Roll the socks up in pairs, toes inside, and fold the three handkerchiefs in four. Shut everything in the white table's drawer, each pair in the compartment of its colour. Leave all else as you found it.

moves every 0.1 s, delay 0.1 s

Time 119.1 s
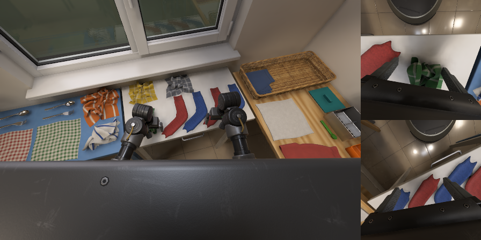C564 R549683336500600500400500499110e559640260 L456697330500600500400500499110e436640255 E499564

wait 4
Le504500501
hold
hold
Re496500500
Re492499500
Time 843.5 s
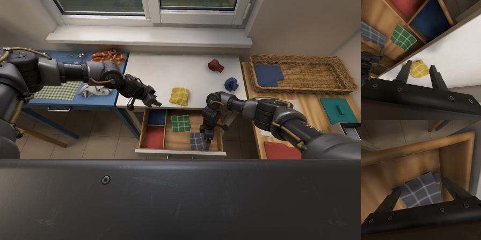C564 R535709319499595469497469405110e577610310 L468665360540588526445500584046e390571323 E500564

R505503503502500500500
R505503504502500500500
R505503506502500500500
R505503507502500499500
R504503507502500499500
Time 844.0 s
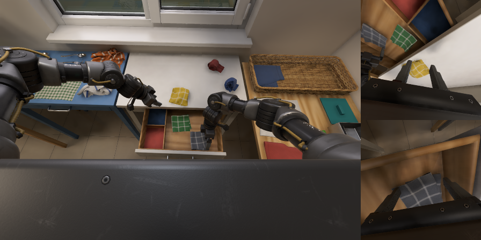C564 R537710321499596473497473404110e578610310 L468665360540588526445500584046e390571323 E500564

R503502507501500500500
R503502505501500500500
R502501504
R501501502500500500500
hold
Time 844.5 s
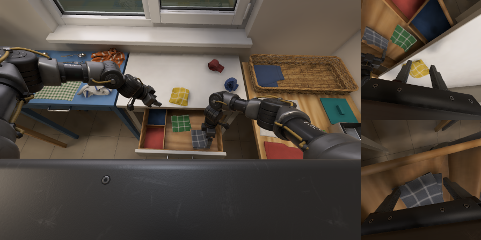C564 R538710324500597476497476403110e579610310 L468665360540588526445500584046e390572323 E500564

hold
R500502500501500500500
R500503499503500500500
R500504499505500500500
R500504499505500500500
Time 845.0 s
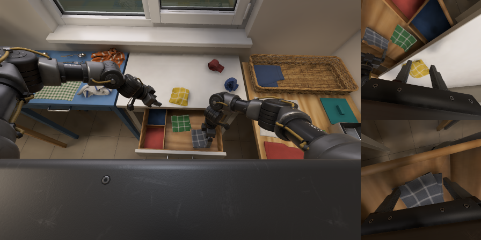C564 R538711324500598479497479402110e580610310 L468665360540588526445500584046e390571322 E500564

R501505499506500500500
R501505499506500500500
R501505499506500500500
R500505499506500500500
R500505499506500500500
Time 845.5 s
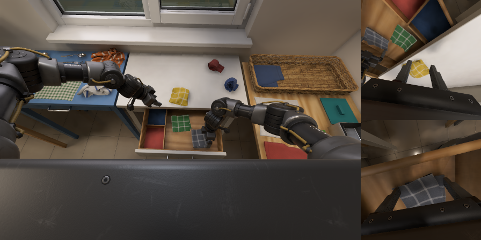C564 R538712324500599490497490401110e585612307 L468665360540588526445500584046e390571323 E500564

R501504499506500500500
R501504500505501500500
R500504500504500500500
hold
hold
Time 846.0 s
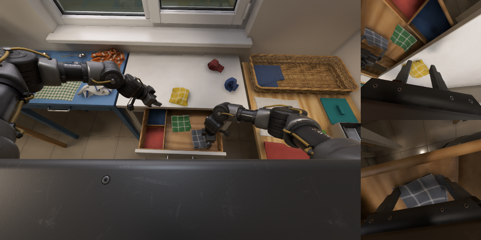C564 R538714323500600500497500400110e588613304 L468665360540588526445500584046e390571322 E500564

hold
R500502499500500500493
R500502499500500501490
R500502499500500501490
hold
hold
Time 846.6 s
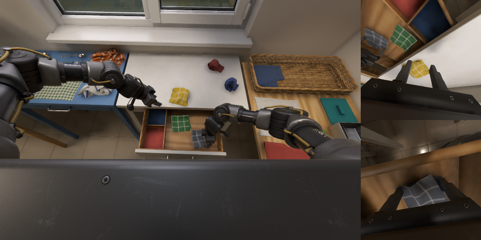C564 R538714324499600500497500400097e589613304 L468665360540588526445500584046e390571323 E500564

hold
hold
R501502500500500500492
hold
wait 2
R501502499500501500493
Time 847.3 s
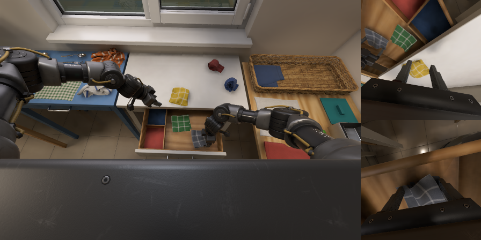C564 R538714324499600500497500400089e589613304 L468665360540588526445500584046e390571323 E500564

hold
hold
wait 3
R500501500497500500500
R500501500495500499500
R501500500494499499500
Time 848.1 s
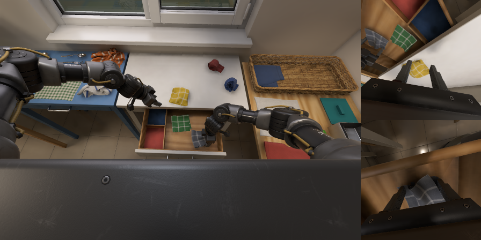C564 R538714324499600499497499400082e589613304 L468665360540588526445500584046e390571323 E500564

R501499500492499500500
R501499500491500500500
R500499500491500500500
R500499500491500500500
R501499500491500500500
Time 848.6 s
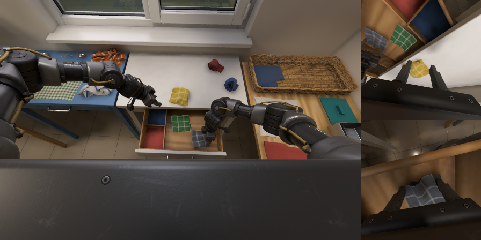C564 R539712324500599487497487401081e584612307 L468665360540588526445500584046e390571323 E500564

R501499500491500500500
R500499500491500500500
R501499501490500500500
R500499500490500500500
R500500500493500500500
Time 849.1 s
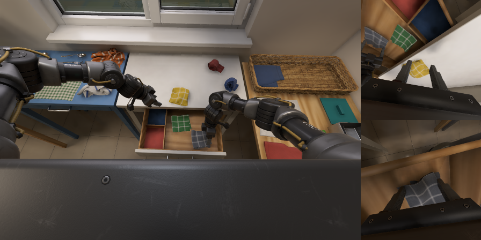C564 R539711324500596473498473404081e576610311 L468665360540588526445500584046e390571323 E500564

R500501500495500500500
hold
hold
R501502499498500500500
hold
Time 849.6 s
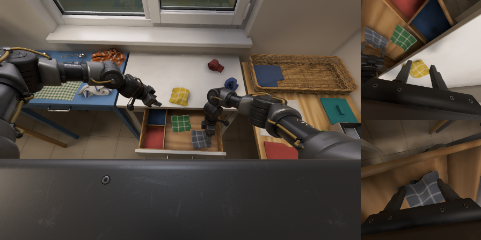C564 R538710325500594467497467406081e572609313 L468665360540588526445500584046e390572323 E500564

hold
R501500498
R501497498500500500500
R501494499501500500500
R500491501502501500495
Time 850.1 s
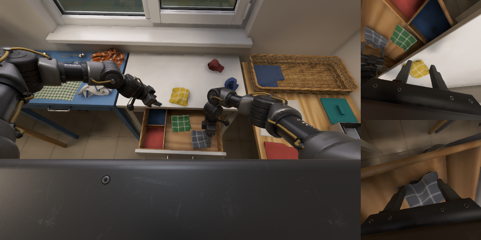C564 R539709324500594466497466406082e572608313 L468665360540588526445500584046e390571322 E500564

R498490503504500500500
R499491504505500500490
R498492506506500500500
R498493507506500500500
R497495506504500500500
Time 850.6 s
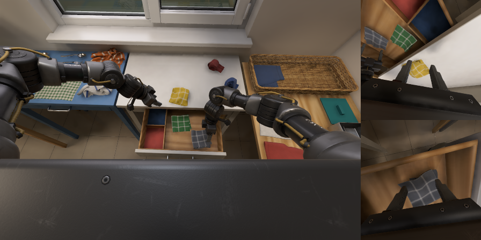C564 R538705326500596472497472404072e579607312 L468665360540588526445500584046e390571322 E500564

R498497505503500500500
hold
hold
hold
R500500497502500500490
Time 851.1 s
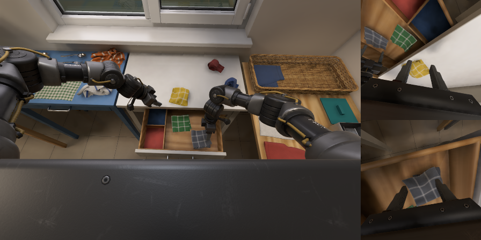C564 R537703328500598478497478402072e581607312 L468665360540588526445500584046e390571322 E500564

R501501493504500500474
R502502490506500500500
R502504488507500501470
R502506488508500500500
R502507489508500500486
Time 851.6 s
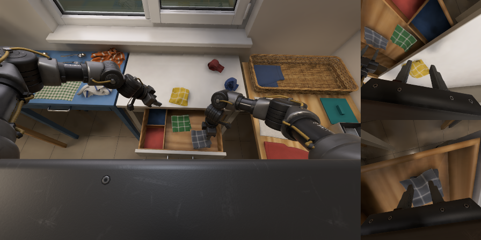C564 R538704324499599486497486401031e587609309 L468665360540588526445500584046e390571322 E500564

R502508490507500500500
R502509491506500500495
R501508493505500500500
R501506496
R501503498501500500500
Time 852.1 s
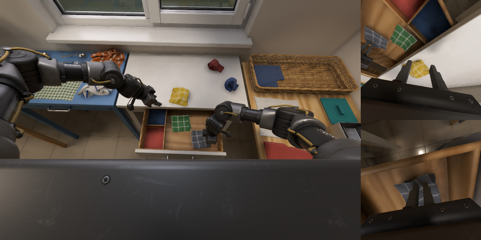C564 R539708319500600499497499400012e592612303 L468665360540588526445500584046e390571322 E500564

hold
hold
hold
R500501500
R500503500501500500500
R500504499
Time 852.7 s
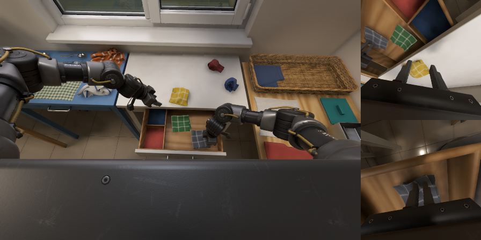C564 R539709319500600500497500400012e593613302 L468665360540588526445500584046e390571322 E500564

R500505500
R500505500
R500504500
R500504500
R500504500
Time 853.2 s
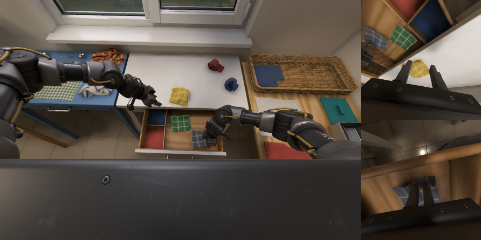C564 R539712319500600500497500400012e592614301 L468665360540588526445500584046e390571322 E500564

R500504499
R500505499
R500505500
R500504500
R500500500
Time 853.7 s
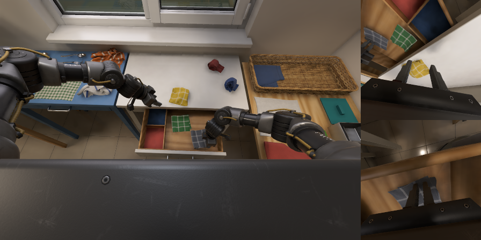C564 R539714319500600500497500400012e591615301 L468665360540588526445500584046e390571323 E500564

hold
hold
hold
hold
hold
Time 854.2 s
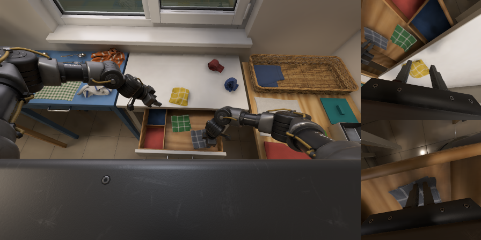C564 R539714319500600500497500400012e592615301 L468665360540588526445500584046e390571322 E500564

R500501502501500500506
R501501503502501500513
R501501504503501500500
R501501503502500500507
R501501504
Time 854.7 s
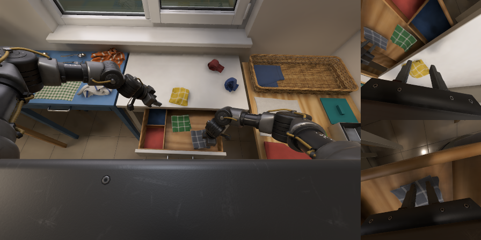C564 R539714320500600503496503400025e592615301 L468665360540588526445500584046e390571322 E500564

R500501504501500500507
R500501505
R500501504500500500507
R501501505
R500501504500500500507
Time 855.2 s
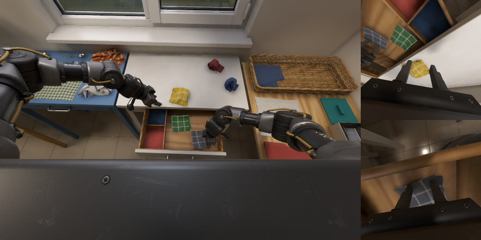C564 R539713322500600504497504400046e592614301 L468665360540588526445500584046e390571322 E500564

R500501505
R500501504500500500507
R500501505
R500501504
hold
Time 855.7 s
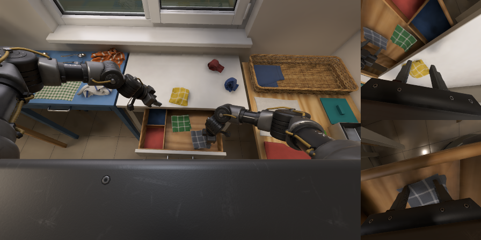C564 R539714324500600503496503400060e591614302 L468665360540588526445500584046e390571322 E500564

R500500501
R500497501
R500494501
R500490501499500500500
R500487501498500500500
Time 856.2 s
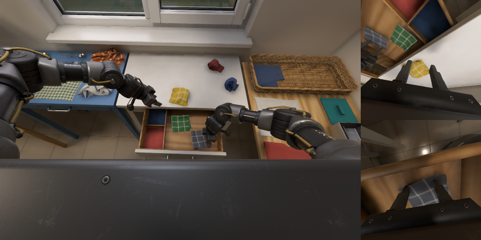C564 R539712325500600503497503400060e591613303 L468665360540588526445500584046e390571322 E500564

R499487502497500500500
R497488502496500500500
R496488504495500500500
R495488505495500500500
R496491504496500500500
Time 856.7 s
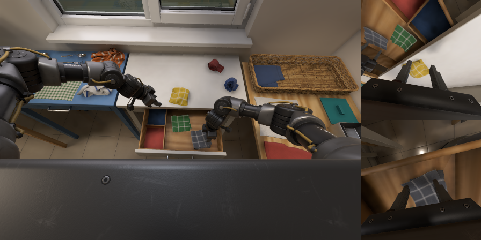C564 R539706326500600498497498400060e590610306 L468665360540588526445500584046e390571322 E500564

R498494502
R499497501499500500500
R499499500
hold
hold
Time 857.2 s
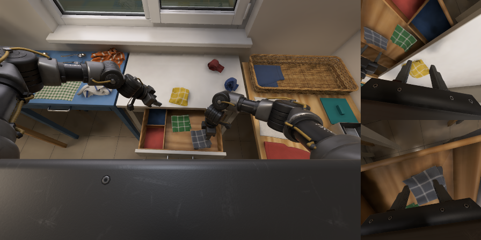C564 R537703327500600493496493400060e588609308 L468665360540588526445500584046e390571322 E500564

R501489501501501500500 L500493499500504499500
R501477501502501501497 L501485499501508498500
R503467503502502501500e514480512 L502478499502512497500
R505462504502503501500e515470519 L502475498502515496500
R506459506502503501500e515464520 L502473498501516496500
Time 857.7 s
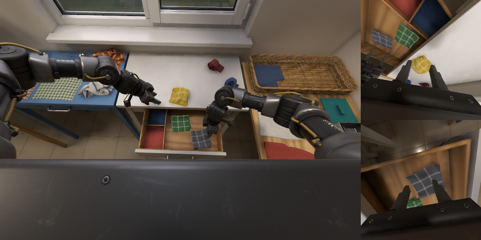C564 R538692329499600496494496400057e592605311 L468658359546586521457500590046e387568322 E500564

R507459507502503501500e515462519 L501473498501516496500
R509460508502503501500e514460518 L502472498502516496500
R510462508502504501497e514459516 L501473498502516495500
R512462510501507502500e515457513 L501473498500516495500
R513462512501510503500e518458508 L501472498499516496500
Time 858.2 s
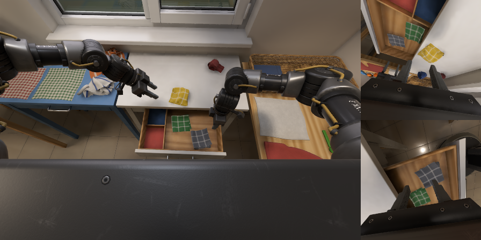C564 R542671332496600501487501401057e600585320 L469643358557582509485500599046e383559321 E500564

R517462516501512503500e520458504 L501472499499516496500
R520464518501513503497e521461500 L501473499499516496500
R522465520500513503500e524467495 L501474499499515496500
R523467522500512503500e523473492 L501474499499514496500
R525469523501512503500 L500476499499514496500
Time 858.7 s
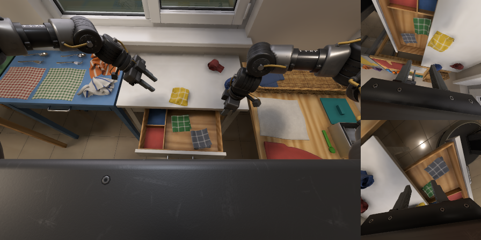C564 R552651342491600504465501406051e611564321 L469629358563577490514501599046e384549323 E500564

R526471524501512503500 L500477500499514496500
R527473525501511502500 L500478500499513497500
R528474527501511502497 L500479500500513497500
R529475527501510502500 L499480500500513497500
R528477526501510502500 L499481501499512497500
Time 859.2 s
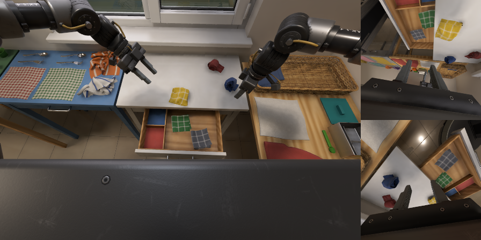C564 R567636355488599508446500416048e621553316 L469617358563573474538501592046e389542325 E500564

R523482521501508502500 L499485501499509498500
R516489515501505501500 L500489501499506498500
R508494508501503500500 L500494500500503499500
hold
R500500500500500500500
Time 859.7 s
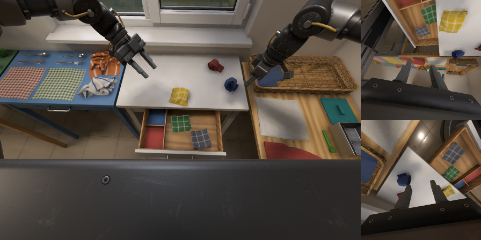C564 R576630363486598511437500422048e625549313 L469611358561571465549500587046e393536327 E500564

hold
hold
hold
R500500499
B500500504
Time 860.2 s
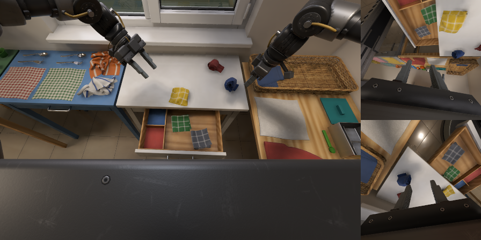C564 R576630363486598511438500422048e625549313 L469611358561571465549500587046e393536327 E500564

B500500514
B500500529
R498499501 L497500500 B500500544
R497499501 B500500556
R496499501 B500500564
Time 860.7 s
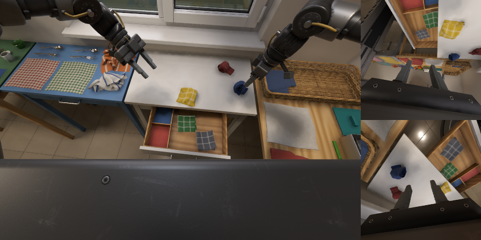C564 R575630363486598511438500422048e624549313 L469611358561571465549500587046e393536327 E500564

L498500499 B500500570
B500500573
B500500571
B500500565
B500500557
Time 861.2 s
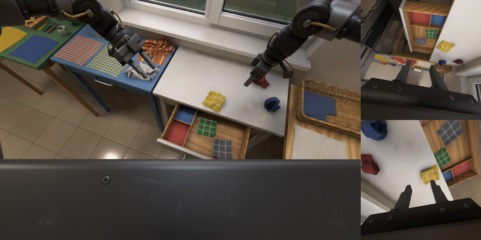C564 R575630364486598511438500422048e627549310 L469611358562571465549500587046e396536329 E500564

B500500548
R501500499 B500500534
R502500499 L502500500 B500500518
R503500499
L504500500
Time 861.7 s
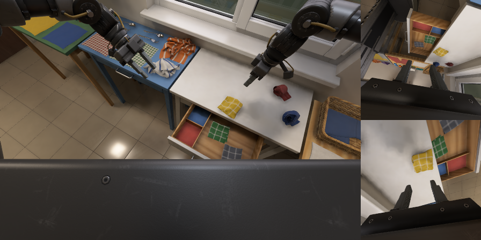C564 R576629363487599511438500422048e626549313 L469611358562571465549500587046e394536327 E500564

hold
R500500499
hold
hold
hold
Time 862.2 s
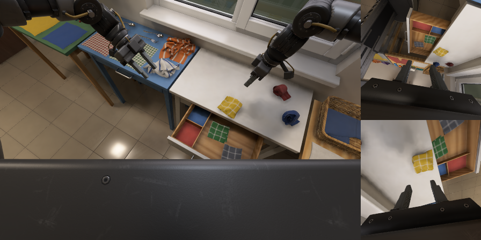C564 R576630363486598511438500422048e626549313 L469611358562571465549500587046e394537327 E500564

hold
hold
R500503500e500504500 L500503500e500504500
R499509500e500510500 L499510500e500510500
R499516500e500516500 L499517500e500517500
